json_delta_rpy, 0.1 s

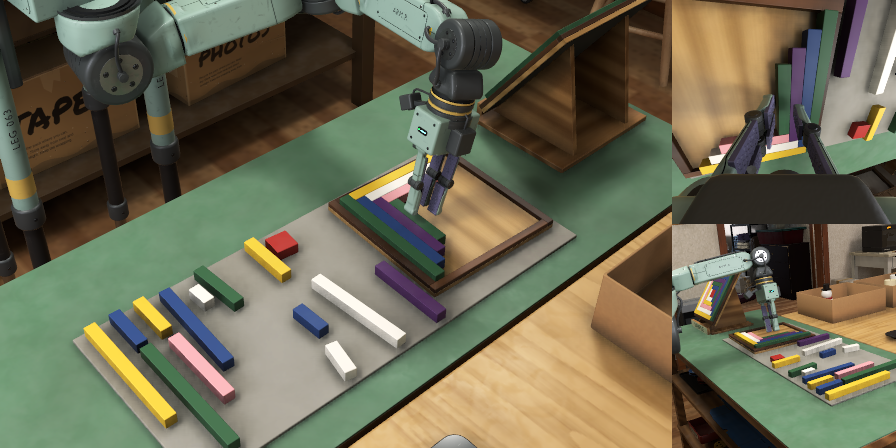R 677 235 862, -1 -26 -97, -5 -96 26, 24. Base. Camera 1419 -580 1769, -57 50 -66, 66 75 0

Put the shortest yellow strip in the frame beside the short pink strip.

{"arm": {"position": {"x": -4.1, "y": -16.7, "z": 1.4}, "rotation": {"roll": 0.5, "pitch": 0.0, "yaw": 0.0}}}
